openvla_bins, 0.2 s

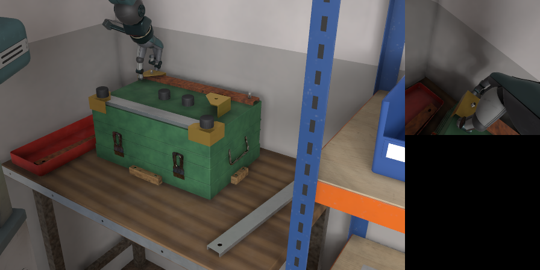R -159 -187 1340, -12 86 49, 56 -35 75, 38, tips 15 10 124, 15 82 126, 6 44 66. Base. Camera 634, -1 -89 -46

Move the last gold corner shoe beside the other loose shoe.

128 121 124 128 128 128 60 128 128 128 128 128 128 128 128 128 128 128 128
